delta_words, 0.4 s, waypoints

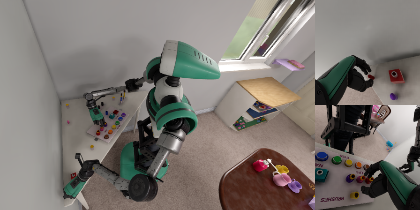R -227 937 651, 0 100 -1, 71 -1 -70, 31, tips 15 23 125, 24 70 126, 6 70 126, -10 40 66, -22 39 60. L -252 987 211, -4 100 -5, 65 6 76, 20, tips 15 -29 124, 24 -65 125, 7 -64 126, -10 -40 66, -22 -39 59. Base. Camera 1019, 16 70 70, 97 -23 0

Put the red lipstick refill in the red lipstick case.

R left 60 up 30 away 60 tipaway 1 cw 15 open 1t500500500i500499500m500500500r500501500l500500499 L down 4 tipaway 0 close 15t500493500i500508500m500510500r500500500l500500499 B500500500
